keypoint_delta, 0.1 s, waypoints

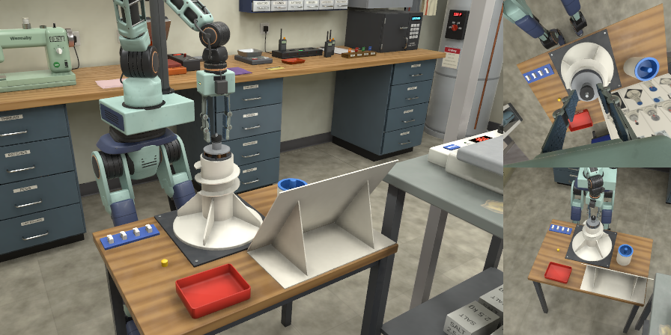R -98 424 1217, 0 100 -1, 90 0 44, 46. Base. Camera 737, 1 40 92, 100 -1 0

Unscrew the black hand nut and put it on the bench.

R499499499495500531509500470 B500500500
